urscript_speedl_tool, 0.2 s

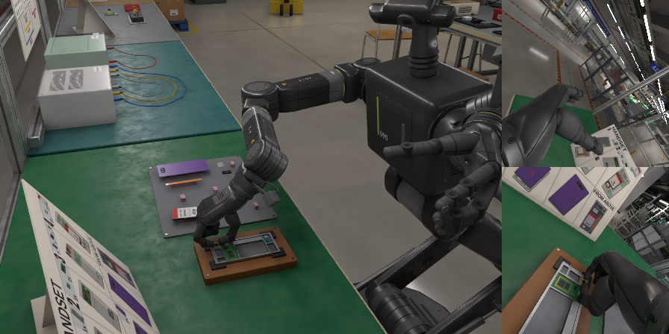R -80 646 818, -7 100 1, -96 -6 -28, 1, tips 17 34 106, 19 57 108, 6 44 67, -10 41 60, -22 40 54. L 199 284 489, -96 15 -24, -26 -11 96, 96, tips 15 12 123, 21 -106 124, 4 -106 125, -13 -107 122, -28 -104 102. Base. Camera 665, 0 48 88, 100 0 0

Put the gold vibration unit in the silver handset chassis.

speedl(in_tool([0.000, 0.000, 0.000, 0.00, 0.00, 0.00]), a=5) # right
rq_move(250) # right
set_thumb([-0.001, -0.015, 0.003]) # right
set_index([-0.002, 0.015, 0.008]) # right
set_middle([0.000, 0.000, 0.000]) # right
set_ring([0.000, 0.000, 0.000]) # right
set_little([0.000, 0.000, 0.000]) # right
speedl(in_tool([0.000, 0.000, 0.000, 0.00, 0.00, 0.00]), a=5) # left
rq_move(0) # left
set_thumb([0.000, 0.000, 0.000]) # left
set_index([0.000, 0.000, 0.000]) # left
set_middle([0.000, 0.000, 0.000]) # left
set_ring([0.000, 0.000, 0.000]) # left
set_little([0.000, 0.000, 0.000]) # left
set_base([0.000, 0.000, 0.00])
